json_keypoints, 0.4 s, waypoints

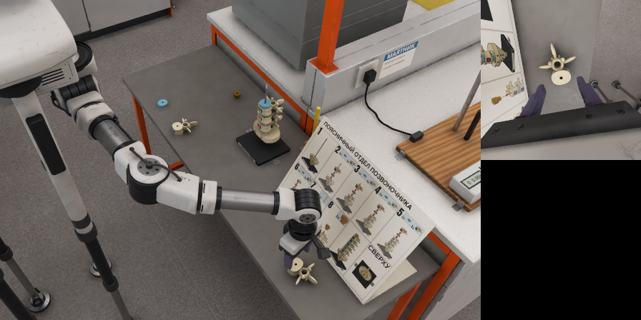R 555 -585 69, 0 -1 -100, -98 -22 0, 61. Base. Camera 80 -1032 1171, 36 55 -75, 84 -54 1
{"arm": {"points": [555.0, -584.2, 189.0, 594.7, -576.1, 68.9, 515.4, -593.6, 69.0]}, "base": [0.0, 0.0, 0.000]}

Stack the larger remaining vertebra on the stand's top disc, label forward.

{"arm": {"points": [553.9, -585.5, 135.3, 593.2, -575.5, 15.3, 514.9, -597.0, 15.3]}, "base": [-0.1, 0.1, 0.000]}
